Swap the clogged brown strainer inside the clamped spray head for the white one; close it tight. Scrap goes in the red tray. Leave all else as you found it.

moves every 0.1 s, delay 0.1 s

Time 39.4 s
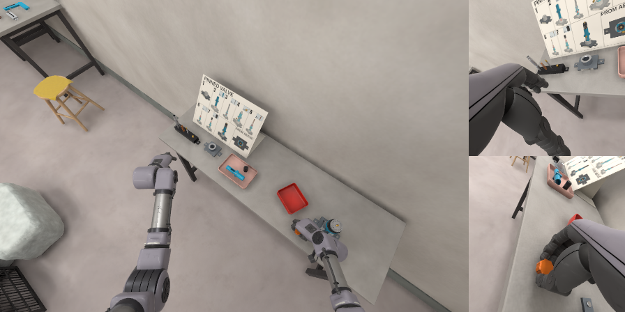C564 R576755275500600500447500585021t514528624i522564625m505565625r488543555l472541551e577652198 L433705333500600500503500400096t515512623i526395624m505394625r484394622l460398603e447650230

Rt502520494i499491498m500491497
Rt502520494i499491497
Rt501509498i500496499m500496499
R500501499500499500500t500499500i500501500m500500499
Rm500501500
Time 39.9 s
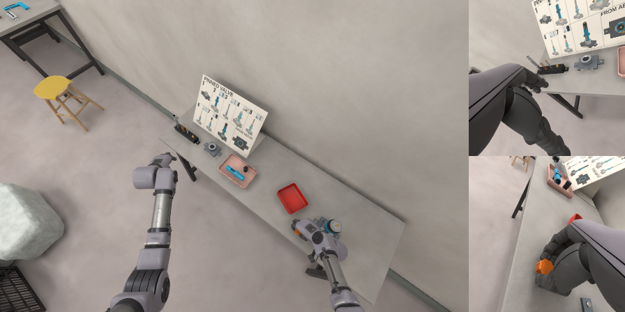C564 R577755275500600500447500585022t515528624i522565625m505566625r488543555l472541551e576652198 L433705333500600500503500400096t515512623i526395624m505394625r484394622l460398603e447650230

Rt500499500i500501500
Ri500501500m500501500
Rt500499500i500502500m500502500
Rt500494500i501505500m500506500r500499502l500499501
